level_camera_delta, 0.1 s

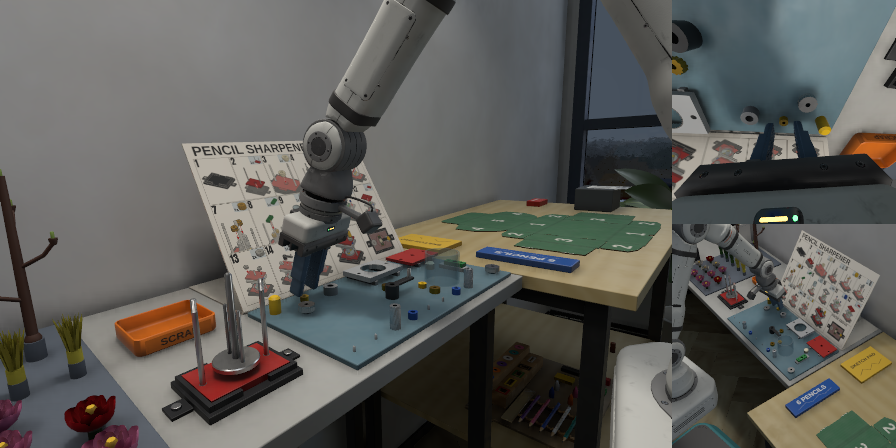R -59 207 598, -26 95 18, -57 0 -82, 27. Camera 245, -1 19 98, 100 5 0

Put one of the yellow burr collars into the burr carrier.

R500512500
